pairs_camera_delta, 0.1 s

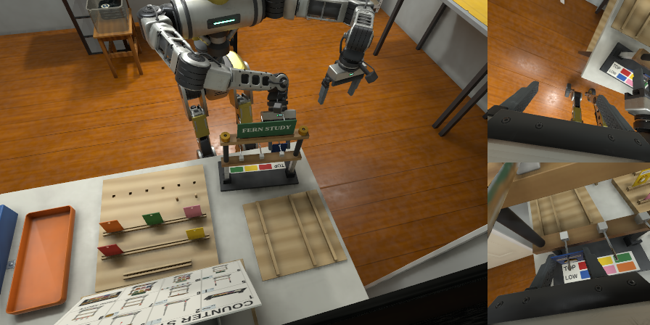R 122 -57 959, 6 97 23, -99 9 -9, 51. L 315 -227 947, -3 56 82, -92 30 -24, 110. Base. Camera 898, 3 -56 -83

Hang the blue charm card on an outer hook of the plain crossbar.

R: position x=+0 y=+0 z=+0 grip=+15 | base forward=+0 left=+0 turn_left=+0.0
